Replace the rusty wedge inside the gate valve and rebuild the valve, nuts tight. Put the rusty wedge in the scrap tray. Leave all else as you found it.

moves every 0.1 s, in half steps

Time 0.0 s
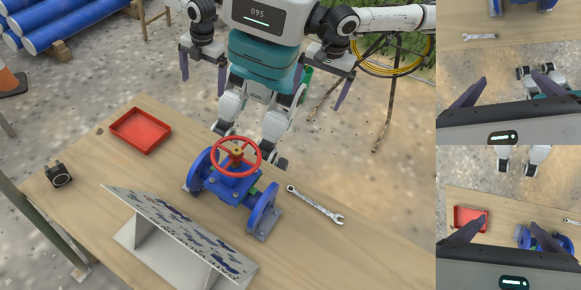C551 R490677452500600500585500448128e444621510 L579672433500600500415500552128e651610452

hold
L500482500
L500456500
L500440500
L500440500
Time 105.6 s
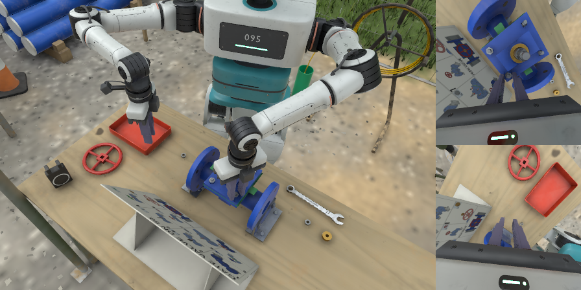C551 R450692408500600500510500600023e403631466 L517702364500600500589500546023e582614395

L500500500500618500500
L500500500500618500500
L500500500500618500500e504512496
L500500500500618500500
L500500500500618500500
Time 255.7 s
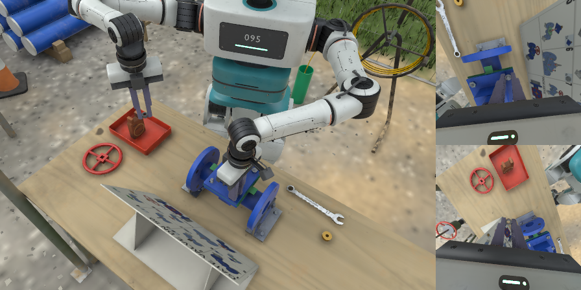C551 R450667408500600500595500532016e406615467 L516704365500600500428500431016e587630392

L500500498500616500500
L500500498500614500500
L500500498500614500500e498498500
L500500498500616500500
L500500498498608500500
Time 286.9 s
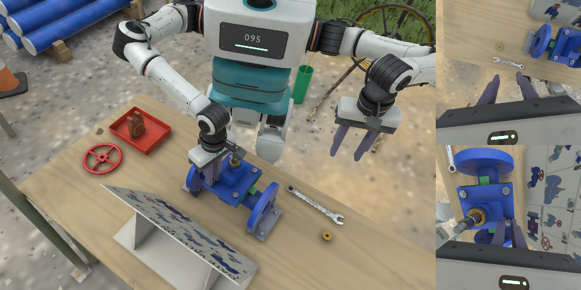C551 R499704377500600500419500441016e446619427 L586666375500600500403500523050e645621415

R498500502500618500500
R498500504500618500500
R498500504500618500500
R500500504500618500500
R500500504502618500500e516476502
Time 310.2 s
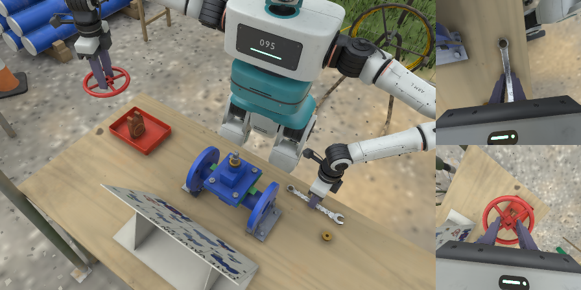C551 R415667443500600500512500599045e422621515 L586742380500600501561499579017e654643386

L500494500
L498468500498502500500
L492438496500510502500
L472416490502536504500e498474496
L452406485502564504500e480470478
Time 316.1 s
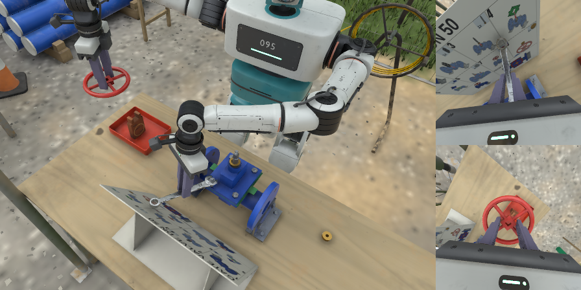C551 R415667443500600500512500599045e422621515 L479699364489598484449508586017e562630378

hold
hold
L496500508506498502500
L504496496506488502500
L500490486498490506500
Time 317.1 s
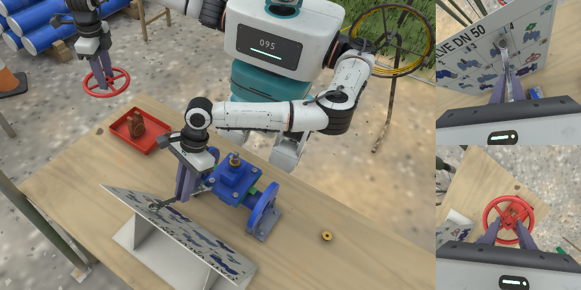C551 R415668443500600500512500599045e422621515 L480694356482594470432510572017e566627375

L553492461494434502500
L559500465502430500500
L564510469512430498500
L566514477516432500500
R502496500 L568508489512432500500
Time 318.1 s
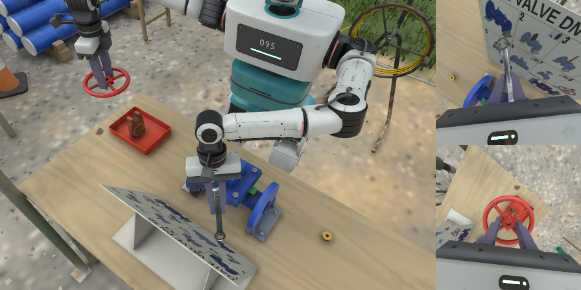C551 R415667443500600500512500599045e422621515 L504696348510596474401508492017e572627373

L498500500502502500500
L494502504504504500500
L492506512506504502500
L492508520508502504500
L492508522512500504500
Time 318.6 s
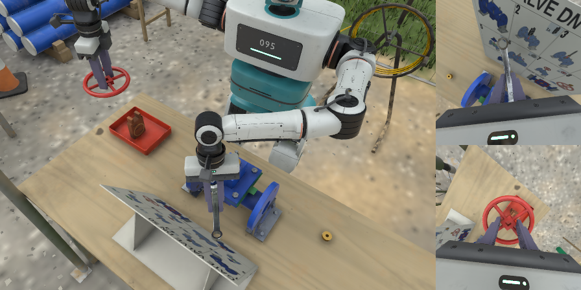C551 R415667443500600500512500599045e422621515 L502698351508598479400507495017e572628373

L494508520512500504500
L496508512
L500506504
hold
L500500500
hold
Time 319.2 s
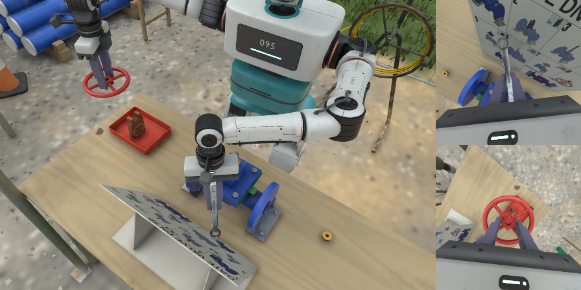C551 R415667443500600500512500599045e422621515 L501699353506598483400506495017e572629373

hold
L470498502500524500500
L440498505500550500500
L428498511498562502500
L428496519496562506500
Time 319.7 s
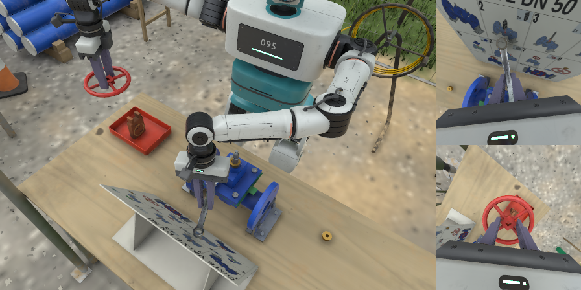C551 R415667443500600500512500599045e423621515 L494699353505598482404509525017e566630376

L432492527492560508500
R496500502 L431490537490562510500
L433488545494564510500
L435490553500566508500
R498498502 L439494559506564506500
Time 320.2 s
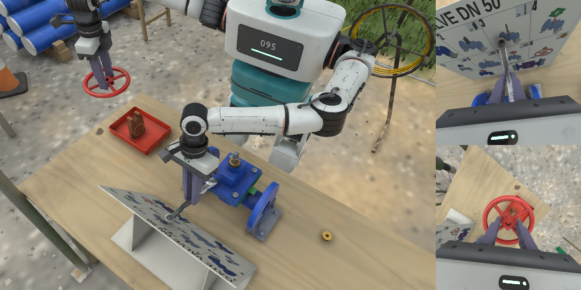C551 R415667443500600500512500599045e422622515 L484699358494597477425511566018e563630377

L443498567510564504500
L447500575514568502500
L451502579514566502500
L461504571514546502500
L469504559512528504500
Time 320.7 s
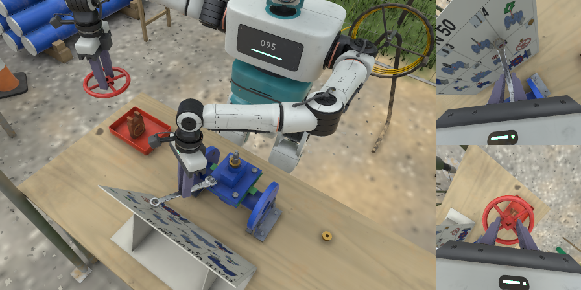C551 R415667443500600500512500599045e422621515 L480699364490598482453511588019e561630378

hold
hold
L488500524512496506500
L498496496510478508500
L496492486502484510500
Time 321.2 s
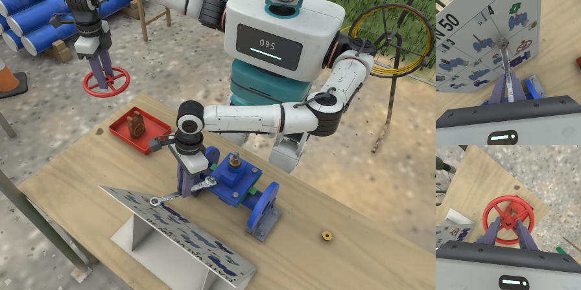C551 R415667444500600500512500599045e422621515 L479699364489598485447507585017e562631378

L490484480492492512500
R502496496 L488482480486496512500
L488478482486498512500
L494456488490500508500
L502430494498498502500
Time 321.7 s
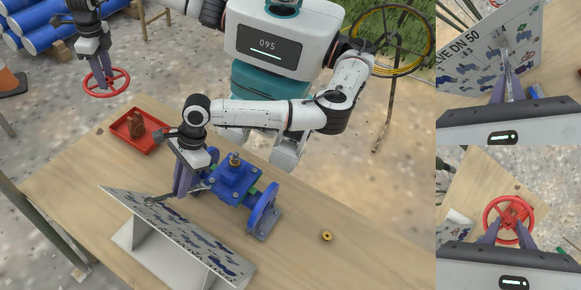C551 R415667443500600500512500599045e422621515 L477692359480595475443510582017e565628376

L520412492502484498500
R500498504 L542410487502468498500e514444506
L578436475504442498500
L609468464508420496500
L621486460510412498500
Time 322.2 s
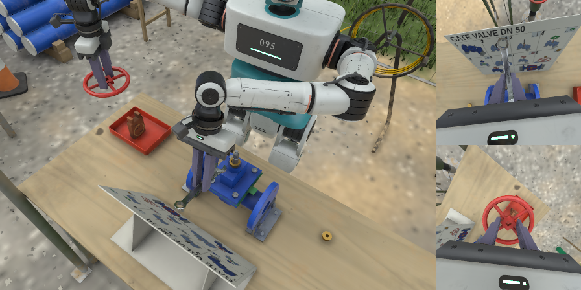C551 R415667443500600500512500599045e422621515 L496674352495596473411508545017e572616375

L621494460510410498500
L617512464508412500500
L610534468508418500500
L600558468508424502500
L588572473506432502500
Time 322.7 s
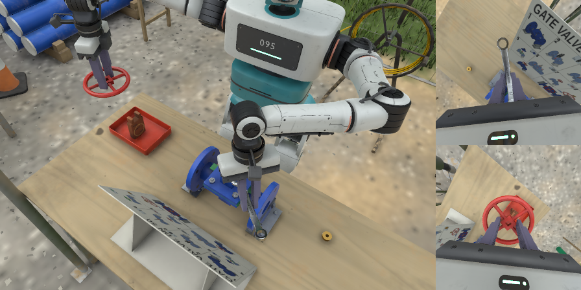C551 R415667443500600500512500599045e422621515 L525682343511598484405506470017e590619369

L568578481504448502500
L546574487504464502500
L522558494502482500500
L506542498
L500520502
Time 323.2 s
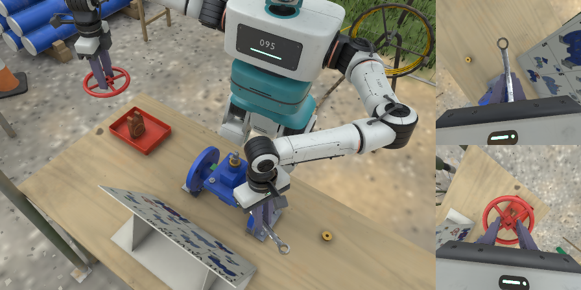C551 R415667443500600500512500599045e422621515 L534699340514598489414507449017e597627367

L500504502
hold
hold
L492500498502506504500
L486500496504512504500
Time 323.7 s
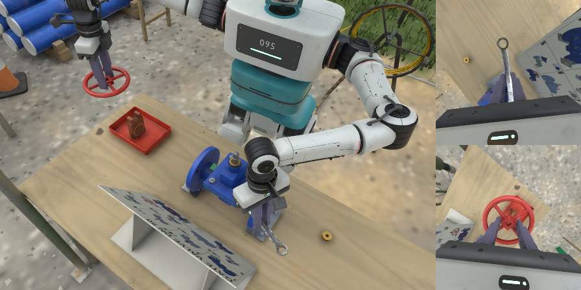C551 R415667443500600500512500599045e422621515 L533699340512599489412506452017e597628367

L484498504504510502500
L482498514
L482498518e488494502
L484500518e488492502
L490502512
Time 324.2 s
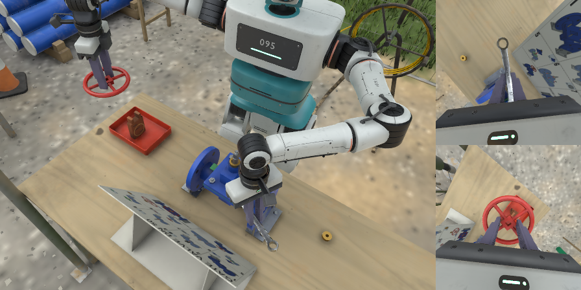C551 R415667443500600500512500599045e422621515 L528699344511599490411506455017e594627367

L498504504
hold
hold
hold
L482498492500522500500
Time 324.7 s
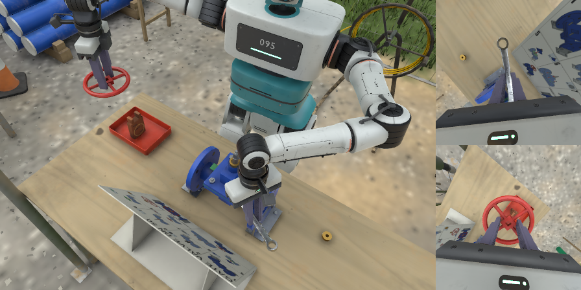C551 R415667443500600500512500599045e422621515 L528699343511599490410506456017e594628367

L462498485500544500500
L452498487500552500500
L450498491498552502500
L450498495498552502500
L448498499500554502500
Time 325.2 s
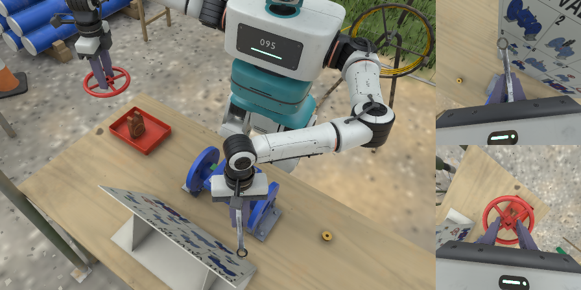C551 R415667443500600500512500599045e422621515 L517699341507599487400507501017e586629368

L446498505498554502500
L446496511496554504500
L446492519492554504500
L444488525488556504500
L446486531490558506500
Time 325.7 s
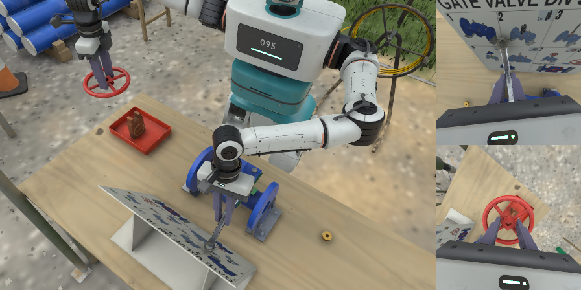C551 R415667443500600500512500599045e422621515 L506699343499598479411509545017e581629369

L449488535496556506500
L462490529498538504500
L474492522500520504500
hold
hold
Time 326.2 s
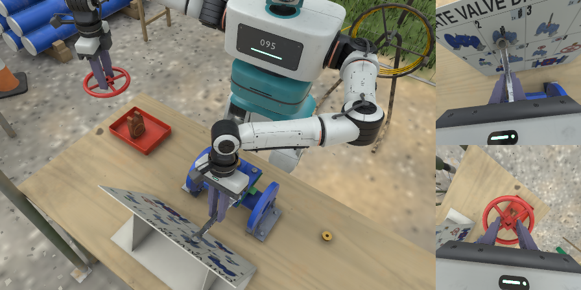C551 R415667443500600500512500599045e422621515 L503698345495597478420510559017e580628370

L494488508502498504500
L506486498500488504500
L504482488494490506500
L500484480490494506500
L496486476486498506500
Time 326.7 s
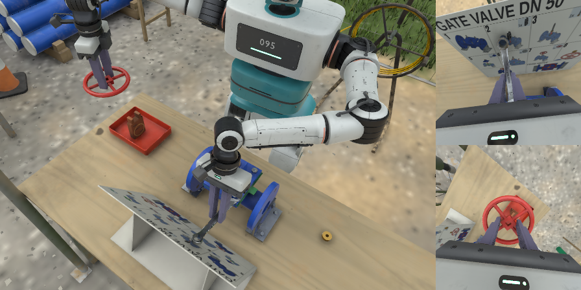C551 R415667444500600500512500599045e422621515 L503695342493596473417509554017e582627369

R500498498 L502488476486494504500
L526496474496470500500
R500496502 L550506473508446498500
L564520477522434500500
L570526485530432502500
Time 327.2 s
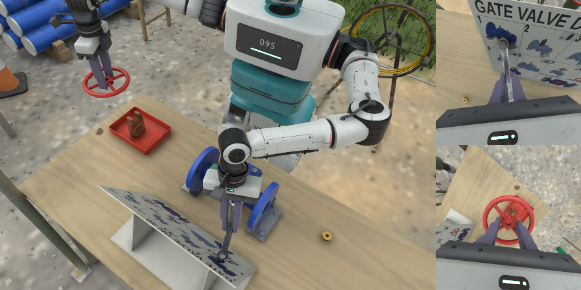C551 R415667444500600500512500599045e422621515 L514697335503598479402507517017e584628369

L572518497522432504500
L570504509508432502500
R502496500 L568498519500432500500e548490493
L562498525500436498500e548488497
L538500517502460500500
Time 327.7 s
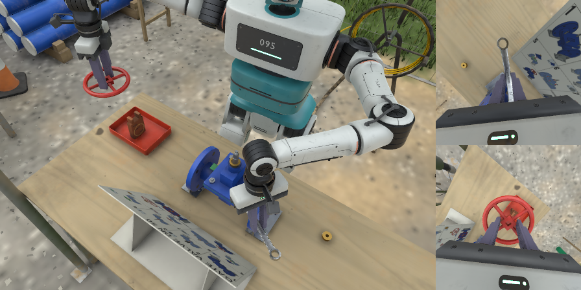C551 R415667443500600500512500599045e422621515 L532699339511599490410505457017e596628367

L512498506
hold
hold
L496500502498502498500
L494500502
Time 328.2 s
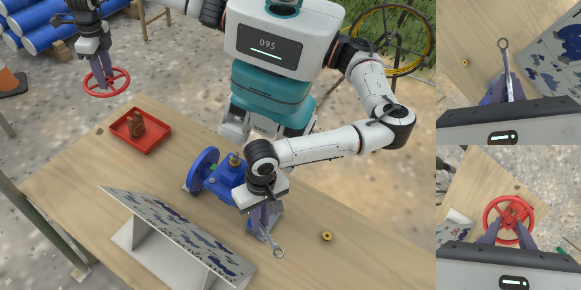C551 R415667443500600500512500599045e422621515 L532699339512599490410506456017e596628367

L490498510498502498500
L486498516
L482498518
L484500518
L490502512
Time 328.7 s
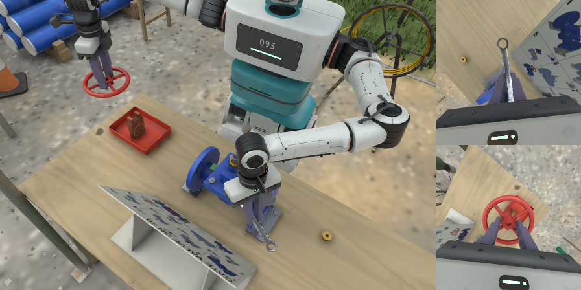C551 R415667443500600500512500599045e422621515 L528699343512599489410506456017e593628367

L496502504
L500502500
hold
hold
hold
L470498490500524500500
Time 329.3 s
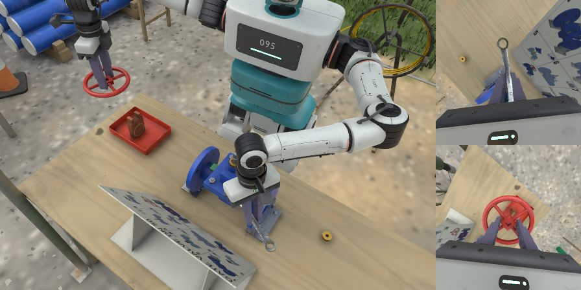C551 R415667443500600500512500599045e422621515 L528699343512599489410506457017e593628367

L442498481500550500500
L428496483498560504500
L426496491498560508500
L426496499498558508500
R496500502 L424496507498560510500
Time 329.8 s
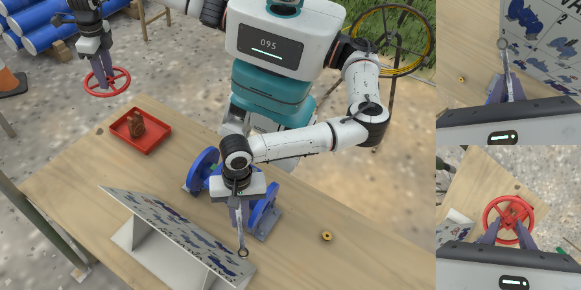C551 R415667443500600500512500599045e423621515 L518700341511598486401510495017e583629369

L422494515496560510500
L422492523494560510500
R496500498 L424488531492562510500
L425484541492564512500
L427484549494566512500
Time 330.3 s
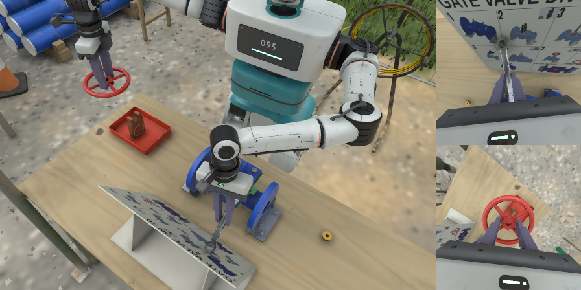C551 R415667443500600500512500599045e422621515 L508699342503598479409511540017e579629370

L431484555500562510500
L443486551504546510500
hold
L459486541
hold
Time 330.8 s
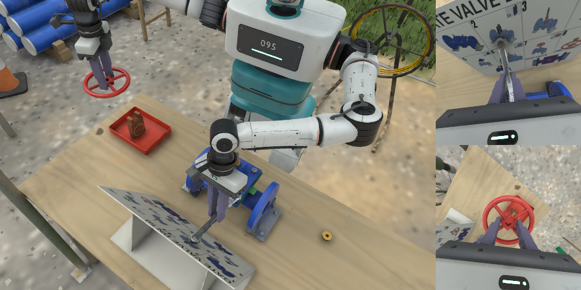C551 R415667443500600501512500599045e422621515 L503699345496597476423513563018e579629370

L463486537506514510500
L482484518504498510500
L502482500504484510500
L502478490498486510500
L496478480490494508500
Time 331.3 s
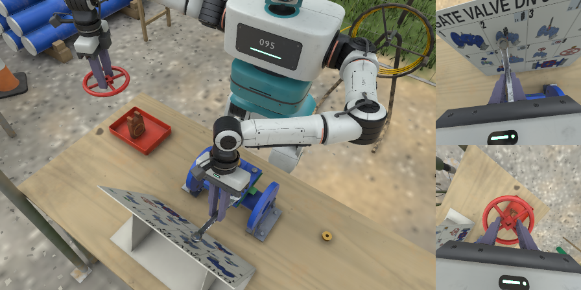C551 R414667444500600500512500599045e422621515 L503696344493596474418509556017e582628369

R502498496 L494484476484496506500
R502498498 L496478476484498506500
L498456486490500504500
L502432500496494502500
L508414520502470500500
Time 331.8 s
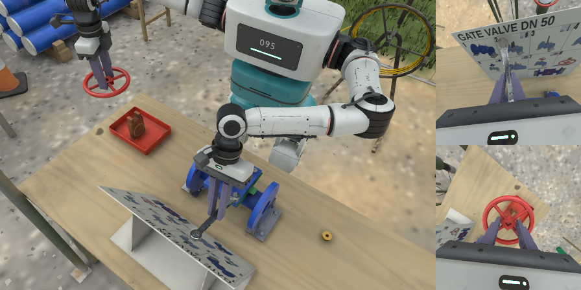C551 R415667443500600500512500599045e422621515 L503684341492593465414511550017e584623370

R498496502 L515412540504442498500e464446525
L521430558506418500500e452450529
R500498502 L527454572508400500500e452466529
L529468576510392502500e460468529
L529474578508392504500e474456530
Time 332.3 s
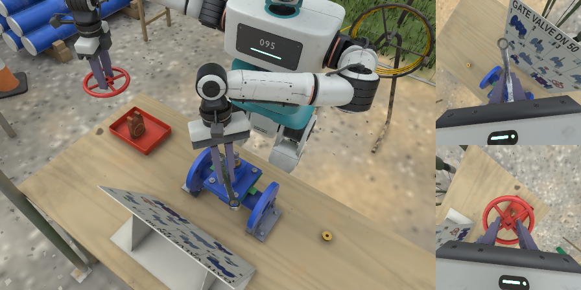C551 R415668443500600500512500599045e422621515 L509669358517596477406509468017e573611377

L527478578506392506500e488456526
L523480578504390508500e502478510
L521482578504390508500
L521486578504390508500
L519490576502392510500
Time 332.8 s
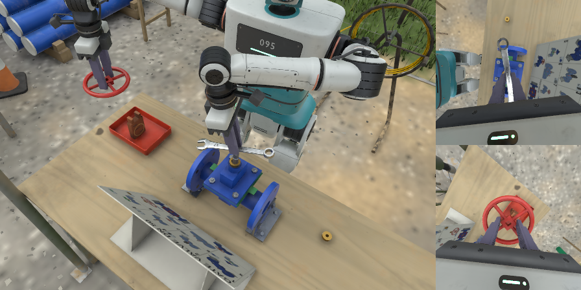C551 R415667443500600500512500599045e422621515 L515665377522597500469507405017e575604379

L517492576498392510500
L515494576496390508500e554468501
L515496574496390508500e556460507
L515498572496390506500e556456513
L515500570494390506500e550452523
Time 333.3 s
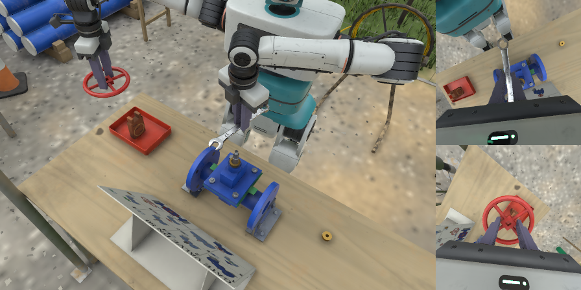C551 R415667443500600500512500599045e422621515 L519664398507599512565505424017e589595380

L515504568492390504500e541448533
L517516566492394502500e529448540
L515552556494410500500e507460534
L513588542496430498500e482478524
L508602528498452498500e466492515
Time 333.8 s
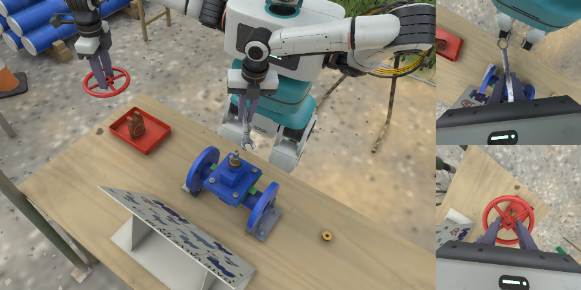C551 R415667443500600500512500599045e422621515 L523675414497600506600503502017e593584389

L506598518498468500500
L504590510500482500500
L502580504
L500560500
L500540500
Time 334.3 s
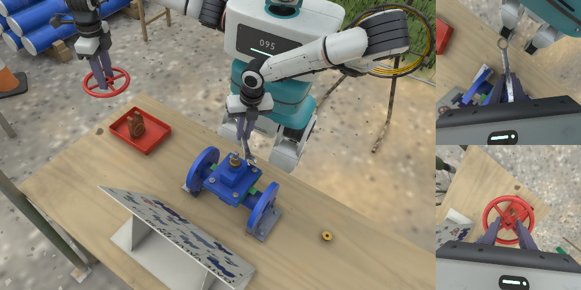C551 R415667443500600500512500599045e422621515 L524700416496600505598503518017e582587389

L500520500
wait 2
L502498500
hold
L506500500500504500500
L512500498498508500500
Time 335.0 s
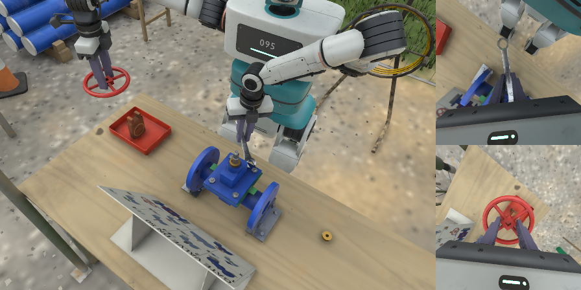C551 R415667443500600500512500599045e422621515 L524701416496600505599503517017e581588389

L514504490494506498500
L512508482490502496500
L512510478490500494500
L510508478490500494500
L506506486
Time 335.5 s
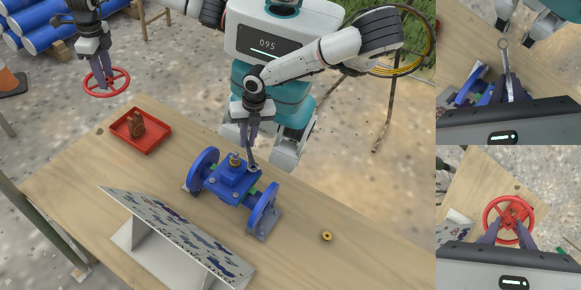C551 R415668443500600500512500599045e422621515 L527704412500600497599500514017e579586391

L502506496
L502504500498500500500
hold
hold
L524498502500524500500
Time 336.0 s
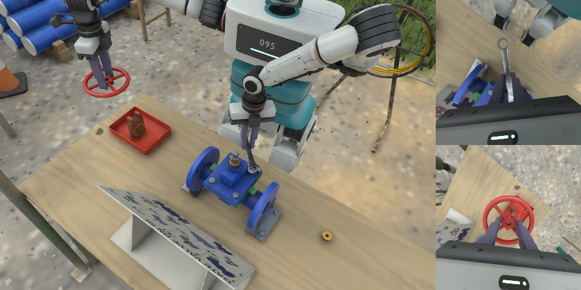C551 R415667443500600500512500599045e422621515 L528705411500600496599500514017e578586391

L550498503500550500500
L560498497500560500500
L560498491500558498500
L558500485498558496500
L558500479498558494500
